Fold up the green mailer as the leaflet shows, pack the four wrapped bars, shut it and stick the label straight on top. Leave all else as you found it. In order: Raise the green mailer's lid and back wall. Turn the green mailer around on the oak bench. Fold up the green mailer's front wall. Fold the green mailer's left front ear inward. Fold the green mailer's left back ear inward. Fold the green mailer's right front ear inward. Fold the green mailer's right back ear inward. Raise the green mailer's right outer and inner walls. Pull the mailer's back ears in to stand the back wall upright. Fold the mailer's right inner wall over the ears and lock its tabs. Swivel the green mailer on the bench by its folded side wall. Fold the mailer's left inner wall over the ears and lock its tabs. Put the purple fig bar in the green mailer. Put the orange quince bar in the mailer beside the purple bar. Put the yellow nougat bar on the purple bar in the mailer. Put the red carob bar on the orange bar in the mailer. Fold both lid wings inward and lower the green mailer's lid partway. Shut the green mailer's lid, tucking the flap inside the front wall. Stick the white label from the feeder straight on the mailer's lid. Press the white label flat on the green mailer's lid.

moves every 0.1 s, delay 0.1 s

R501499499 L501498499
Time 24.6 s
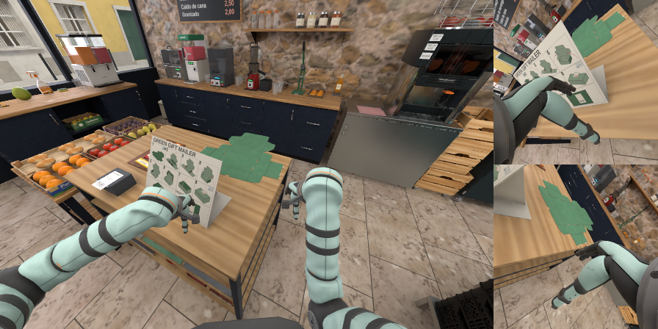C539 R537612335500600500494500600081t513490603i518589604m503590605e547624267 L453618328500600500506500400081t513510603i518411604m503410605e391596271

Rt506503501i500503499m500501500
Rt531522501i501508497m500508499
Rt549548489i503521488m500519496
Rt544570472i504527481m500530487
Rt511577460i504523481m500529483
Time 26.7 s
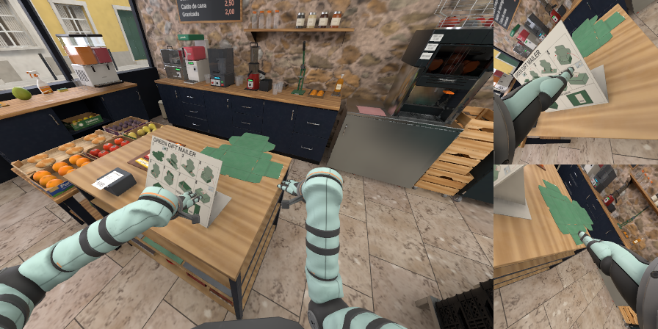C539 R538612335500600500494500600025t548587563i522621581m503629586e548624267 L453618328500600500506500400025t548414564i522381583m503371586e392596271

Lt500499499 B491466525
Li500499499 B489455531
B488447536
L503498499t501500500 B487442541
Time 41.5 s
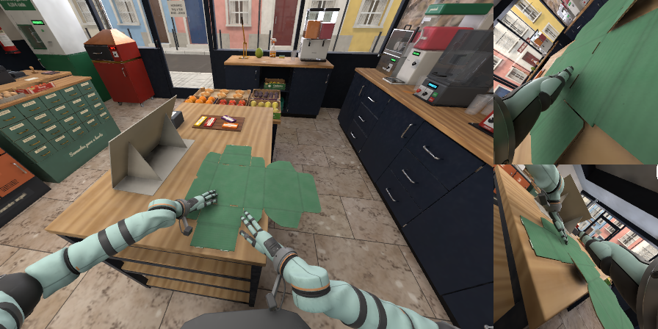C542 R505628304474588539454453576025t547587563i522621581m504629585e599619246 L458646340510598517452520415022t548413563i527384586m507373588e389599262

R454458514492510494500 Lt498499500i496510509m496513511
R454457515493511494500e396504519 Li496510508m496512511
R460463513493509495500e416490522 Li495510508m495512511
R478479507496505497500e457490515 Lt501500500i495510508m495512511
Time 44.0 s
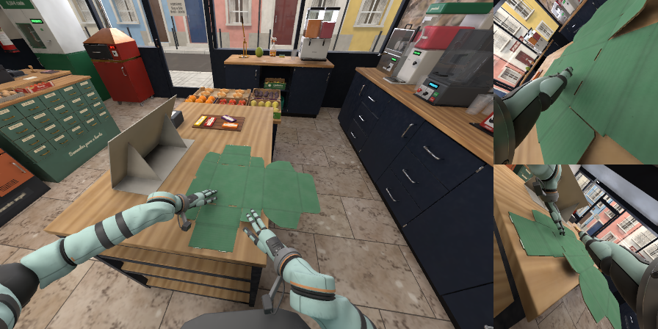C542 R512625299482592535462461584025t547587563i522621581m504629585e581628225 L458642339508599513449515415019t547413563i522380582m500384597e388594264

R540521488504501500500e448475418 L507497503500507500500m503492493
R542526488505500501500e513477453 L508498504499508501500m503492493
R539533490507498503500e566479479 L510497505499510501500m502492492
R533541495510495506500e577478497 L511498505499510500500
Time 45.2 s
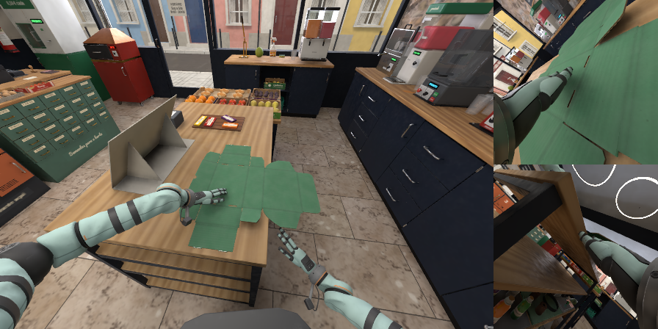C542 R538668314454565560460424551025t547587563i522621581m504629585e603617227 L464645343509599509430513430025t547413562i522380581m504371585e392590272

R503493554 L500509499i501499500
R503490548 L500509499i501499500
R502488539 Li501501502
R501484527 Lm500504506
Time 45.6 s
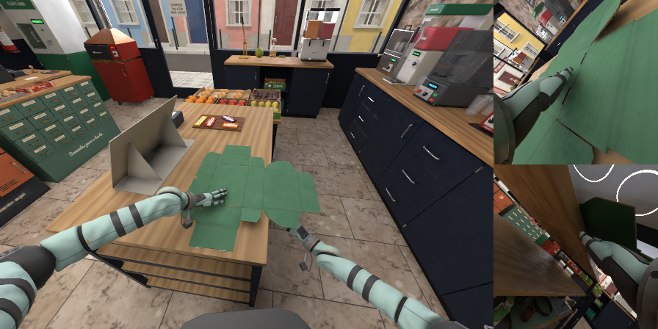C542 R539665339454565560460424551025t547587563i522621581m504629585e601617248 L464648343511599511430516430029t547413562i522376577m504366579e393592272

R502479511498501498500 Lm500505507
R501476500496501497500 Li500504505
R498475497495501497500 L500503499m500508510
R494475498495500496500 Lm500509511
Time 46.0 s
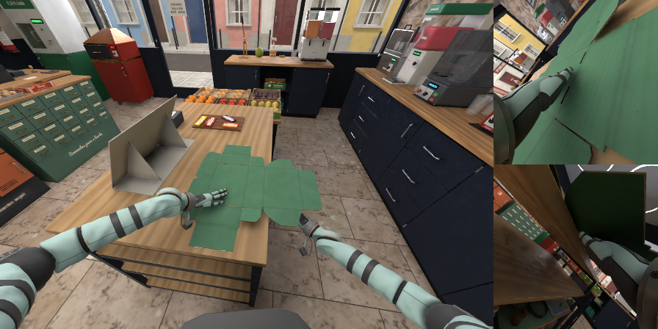C542 R540657345456568558459427555025t547587563i522621581m504628587e604614252 L464648343512599512431516430030t547413562i523376577m503366579e392592271

R489475498494500495500 Li501505506
R484475498493500495500 Li501505506m501509511
R480476498494500495500i501501499m500501498 Li501506507m501510511
R477477499494500495500m500501498 Li501507507m501511512
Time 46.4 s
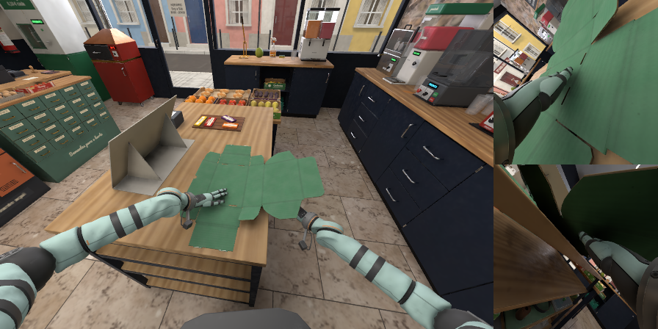C542 R535648344461577551454436562024t547587563i521619583m503628587e605613250 L464648343512599512431517430029t547413562i522377578m503367580e392592271

R476477500495501496500 Lm501512513
R479481500497501497500i503503497 Li500507508m501512513
R487489500i503503496 Li500507507m501512513
Ri504504496m500500501 Lm501513513
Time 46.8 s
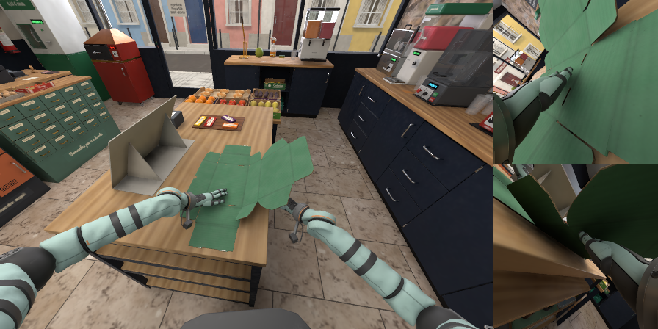C542 R527639344467583546452444567024t547587563i520618584m503629585e599617252 L464647343512599512431517430027t547413562i523378580m504368582e392592271

R498498500500499500500i505503496 Li500507507m501514514
Ri505504496 Li500507507m501514514
Ri505502498 Li500507508m501514514
Ri505504495 Lm501515514
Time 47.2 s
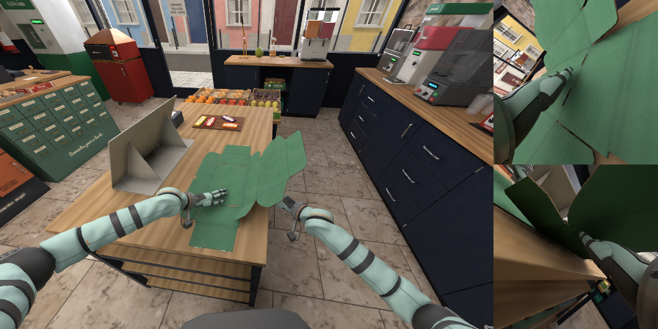C542 R526638344467583545452444568025t547587563i521619583m503629585e598617253 L464647343512598512431517430026t547413562i522379580m504369583e392593271

Re511490509
Ri505504494e520479518 Lm501515515
Ri505503495e522474521 Lm501515514
Ri504503495e519473522 Lm501515515
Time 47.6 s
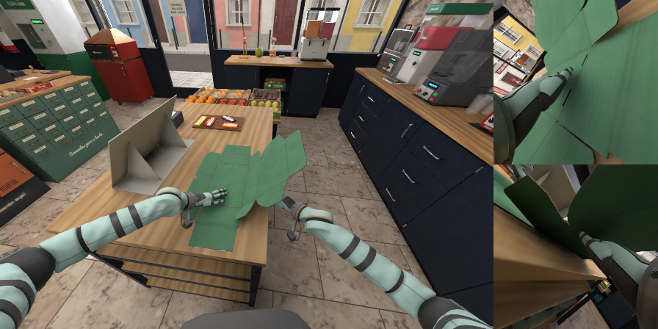C542 R526638344467583545452444568025t547587563i522620582m503629586e602613256 L464647343512598513431518430026t547413562i522380582m504370584e392592271

Ri504503494e516473522 Lm501516515
Re514473523
R499499499i504504494e511472524 Lm501517515
Ri504504493e508470524 Li501506506
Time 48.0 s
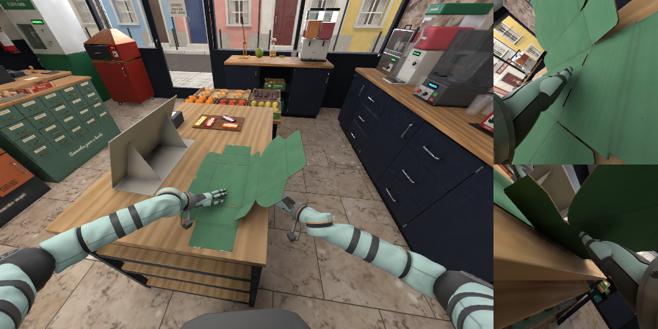C542 R525638344467583545452444567025t547587563i523620583m503629586e609602266 L464647343513598513431518430026t547413562i522380582m503370584e392593271

Ri504503493e505468525
Re503467527 Lm501517515
R493494500499500499500i503502495e498471527
R481487501496500497500i503504492 Li500505505
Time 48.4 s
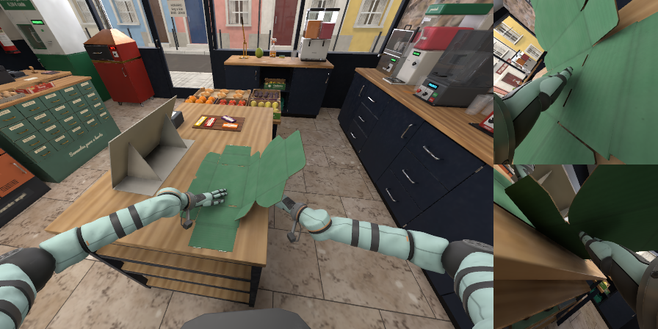C542 R525639344467583546452444567025t547587563i524621581m503629586e612589276 L464647343513598513431518430025t547413562i523380582m504371585e392593271

R472485500494500496500i502503496
R469488500494501495500 Lm501518515
R470492500493501494500i502501500 Li501505504
R471496499490502493500i502500501
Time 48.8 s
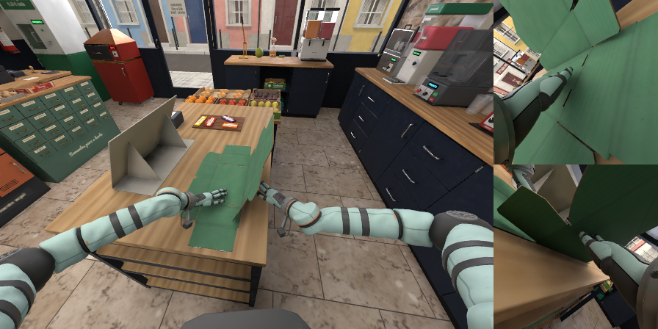C542 R516634344471587541451450571026t547587563i523623575m503629586e606582287 L464647343513598513431518430025t547413562i522380582m503371585e392593271

R472497498489504492500i502499502e470486527 Li501504504m501518516
R474496497488505492500i502498503e469484526
R475495496487505492500i503498504
R476497497487504492500i504497505 Li500506506
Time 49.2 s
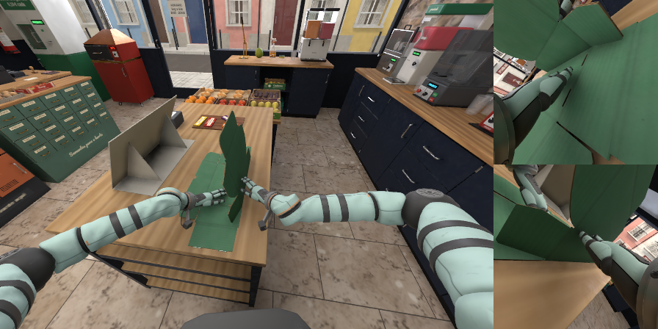C542 R506632344481594529452465580027t547587563i521624575m503629586e595576298 L464647344513598513431518430026t547413562i522380581m503370584e392593271

R478500498488503492500i505495507 Li501506506m502520518
R479503499489503493500i505495507 Lm502521519
R492502497496500497500i504496505 Li501505505
R519500492509494504500
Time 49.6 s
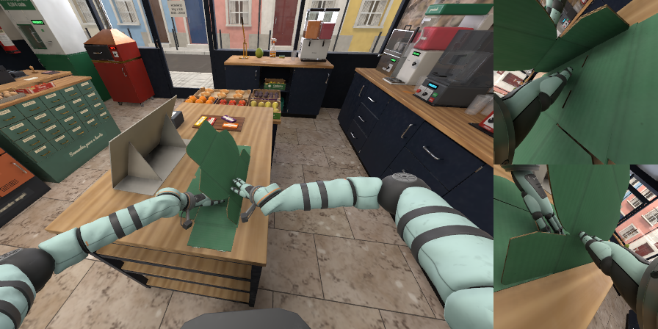C542 R498632343492599515455483588026t546587563i524623578m503629586e583573305 L464647344513598514431519430024t547413562i523381583m503371586e392593271

R540501484517491509500i502497504 Lm501519516
R547505474518492511500i501497503e558519457 Li498505505
R541509464515493510500i500498502 Li498504505
R527512455511495508500i499499500 Lm501519516
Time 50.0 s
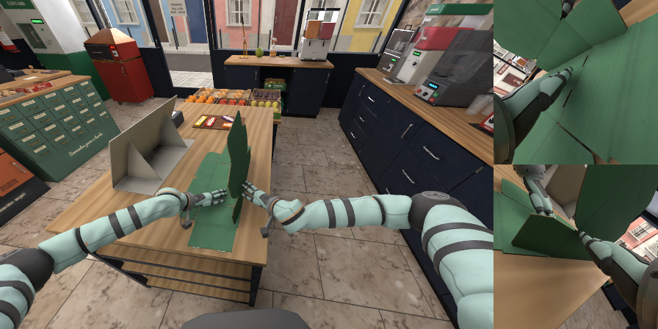C542 R511633336479592533451461578024t547587563i525620583m503629586e602578293 L464647343513598514431519430024t547413562i523381583m503371586e392593271

R514513449507497505500i498502498e524525459 Li499503503m502519515
R504514444505498503500i498502498e514525465 Li499502503
R498513442503499502500e507527468
R495510444502500502500e502528469 Li499502502m503518515
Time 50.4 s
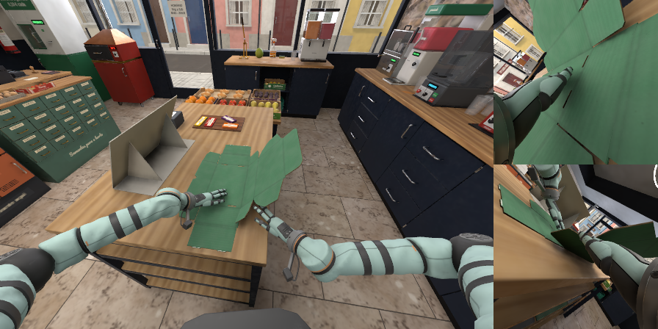C542 R518638315469585543450447569025t547587563i524620582m503629586e614589275 L464647344513598514431519430024t547413562i522381583m503372586e392593271

R488500458501502501500e494527479 Li500501502
R475483482497506499500e478528498
R464470502493509497500e461531513
R457463513492509496500e445534519
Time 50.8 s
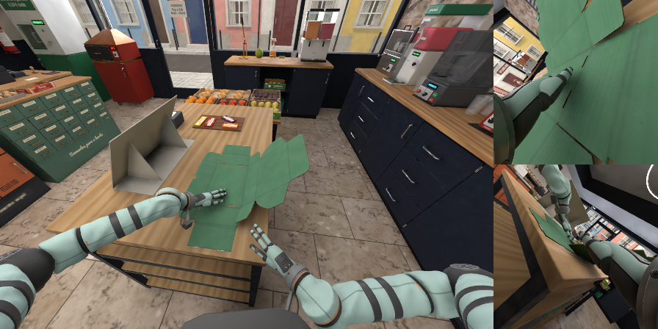C542 R512638298470585544454447571025t547587563i523620582m503629586e610601267 L464647344513598514431519430025t547413562i522380583m503371586e392593272

R455459515491509495500e431534518
R456457516491510495500e419532513 Li499501501
R456457517492510496500e411523508
R456457517493510496500e407511506
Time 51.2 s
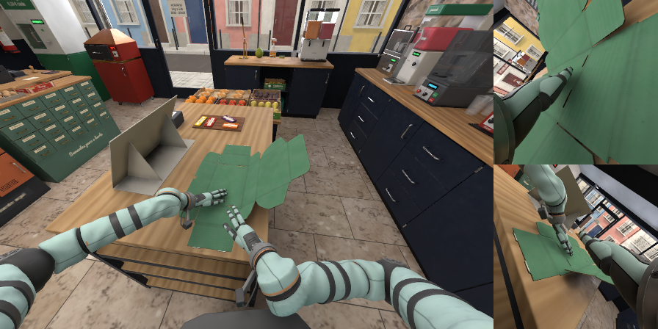C542 R496623303481591537461458582025t547587563i523620582m503629586e581616274 L464647344513598514431519430025t547413562i523380583m504371585e392593271

R465465514494509497500e423501501 Li499501501
R483482507 Li499501500
hold
R502499500501500500500 Li499502501
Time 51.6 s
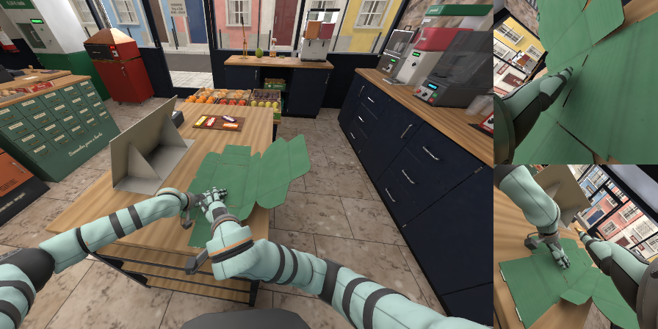C542 R480608309490595528470470591025t547587563i523620582m503629586e552618275 L465647344513598513431519430025t547413562i523380582m504371585e393593271

Li499503502m502519517
hold
Li500501501
Li500501502
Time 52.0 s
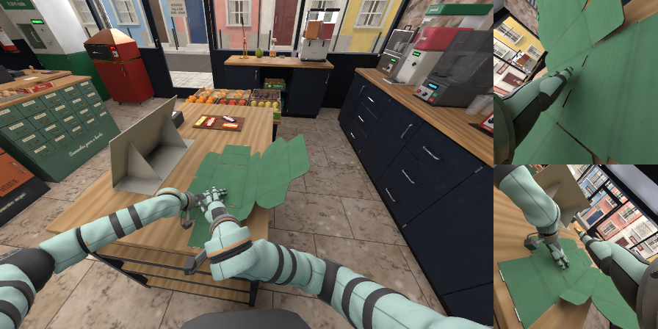C542 R480608309490595529470469590025t547587563i523620582m503629586e551618275 L464647344513598513431519430025t547413562i522381581m504370585e392593271

R502498501
Lm501520517
Li499502503m501521517
hold
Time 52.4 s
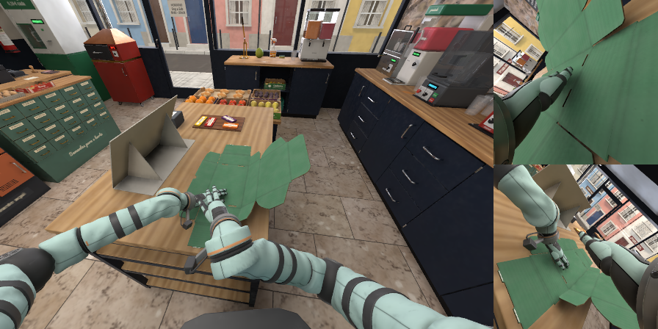C542 R480607309490595529470469590025t547587563i523620582m503629586e551618275 L465647344513598513431519430025t547413562i522380582m504371585e393593271

hold
R499504494493494498500 L500495499i500501501
R497509489486486496500e499502497 L500484500495501505500
R497511487484484496500e505496507 L501483505495508506500i500499499m501518514
R497511486484484496500e510489517 L502487510496515507500m500510507
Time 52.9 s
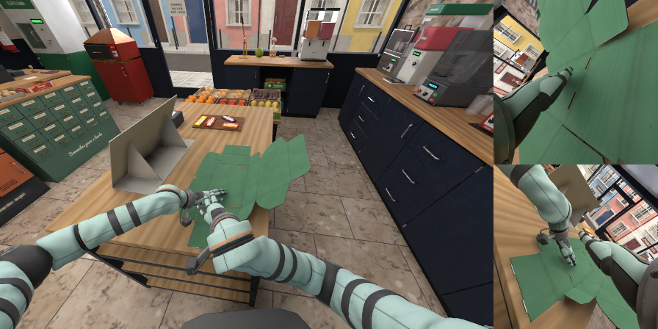C542 R479610306491598518460480589025t547587563i523620582m503629586e550618274 L464643343511599512430516430020t547413562i522381583m505380594e392590272

R496511486484483496500e512484524 L503490514496520507500i500498498m500504503
R496511487484483495500e513480527 L504492517496523507500m501499499
R496512488483484495500e513478527 L505492518497523507500m500495497
R496512488483484496500e511476525 L506492518497523506500m500494496
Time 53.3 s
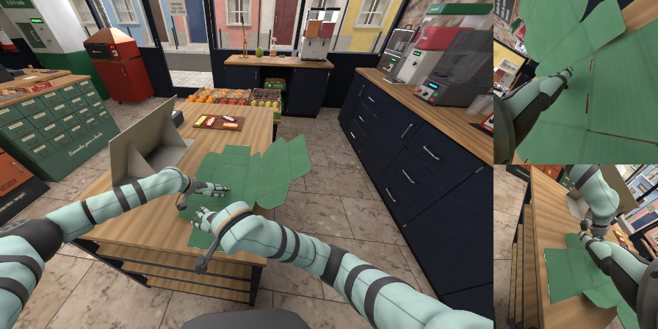C542 R477615299497600493438504578025t547587563i523620582m503629586e555612283 L465639349504600505412505452017t547413563i522379581m505388600e398582282

R495511489483484496500e506480520 L505492517497523506500m499488490
R493512492484485496500e497488511 L504493516498522506500m499489490
R486516499490491498500e492492507 L504497513498519505500m499490491
R480520506496497500500e491490508 L503502509499514504500m500494494
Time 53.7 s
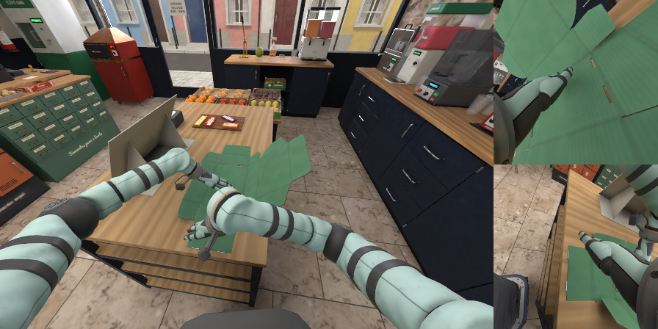C542 R475621294509595470422526557025t547587563i523620582m503629586e557604291 L466637357496600501401496486023t547413563i522379581m504377591e412579292

R481522510e491492505 L502509504500508503500m500497497
R484521510 L501514500
R492519506 L500510499
R500517501 L500503498
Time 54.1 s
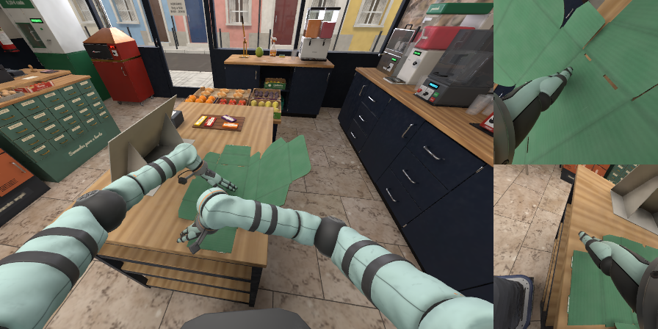C542 R466631297511593466421529554025t547587563i523620582m503629586e552601292 L467641360492600500400492500026t547413562i522379581m504370584e423579296

R502510500 Lm499503503
R502503500 Lm500503504
hold
Lm500504505
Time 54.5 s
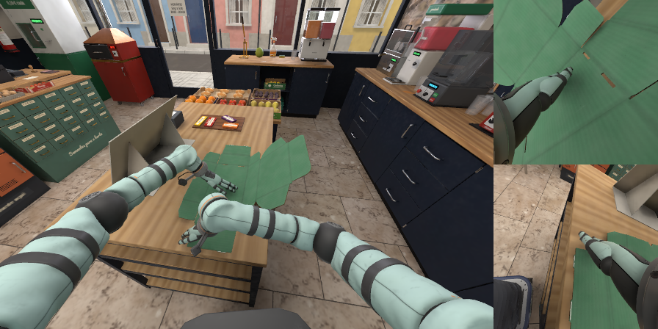C542 R466636298510594466421528554025t547587563i523620582m504629586e553604291 L467642360493600501400493500026t547413562i522379581m504369583e423580296

Lm500503504
R504500499
R508500497 Lm500503504
R512500492500502500500m499499500 L502501498499498501500m500504504
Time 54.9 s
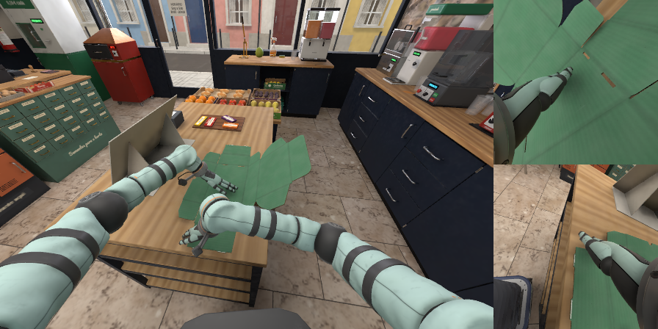C542 R467636298510594467421528554025t547587563i523620582m504630585e553604291 L467642360493600501400493500027t547413562i522379581m504368583e423580296

R515500487500504500500 L502501496499496501500m500504505
R522500481500506500500 L501500494500494502500m499504504
R529500478500508501500 L501500494500493502500m499506506
R535500477500509501500m499499501 L501500493500492502500m499506506
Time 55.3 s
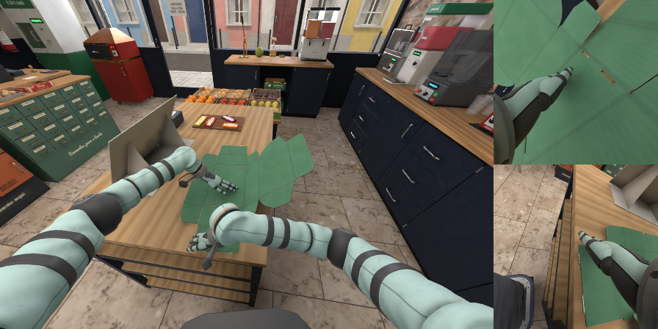C542 R473637293507594467424527559026t547587563i523620582m504631583e560607288 L467642359494600500400494495027t547413562i522379581m504368582e420581295

R539501478500510500500 L501500492500491502500m499507507
R543502480500511500500e540509479 L501500491500490501500m499508509
R545501484500511501500m499498502e544507475 L501501491499490501500m500509509
R546501490500511501500m498498503 L501501491499490501500m500508509
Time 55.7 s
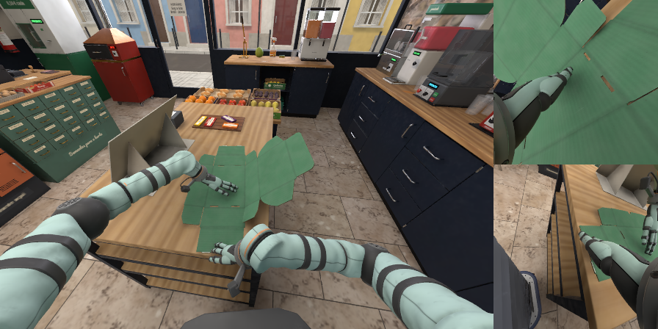C542 R492637283498595468435523572026t547587563i523620582m504631582e577611281 L468642356493600499402493481026t547413562i522379581m503369583e414581292

R546501495500512500500m498498503 L502501491500490501500m500509510
R545501501500512500500m498498503 L501501492500490501500m500508509
R544502505501511500500m498497504 L501501492499489501500m500508508
R543502511501510500500m499497504 L502502492499489501500m500508508
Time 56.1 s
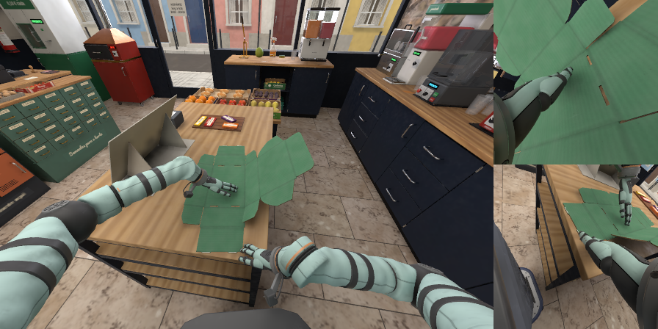C542 R512637282490595470448521583025t547587563i523620582m503629585e598610269 L469641353494600499406494466026t547413562i522379581m504370584e408581290

R542501516501509500500m500498502 L502502492499490501500m499508509
R540503521501507501500m500499502 L502502492499490502500m499507508
R537504524501506501500 L502501492499491502500m499509509
R531503525501505500500 L502501493499492501500
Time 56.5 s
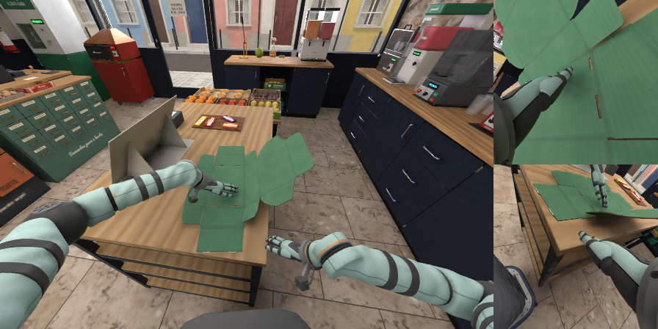C542 R530639290485595473458518589025t547587563i523620582m503629586e615599259 L471641350494600498412494453026t547413562i522379581m504370584e405580289

R525501523501504500500m501501499 L502502494499492501500m499509509
R514499514m501501499 L501502496
L499502497m499509509
hold
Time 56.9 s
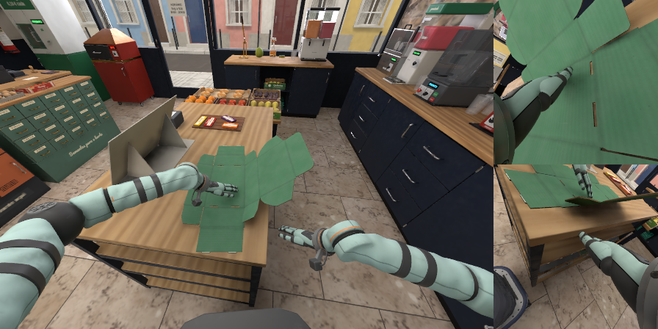C542 R538640298484595475462518591025t547587563i523620582m504629586e622592256 L472641349495600497416494446025t547413562i522379581m504371585e403579288

R499499499 Lm499509509
Rm500501498
Rt509494503i499496504m500499500
Rt519473517i497488512m500490509
Rt512447532i496477519m500479514
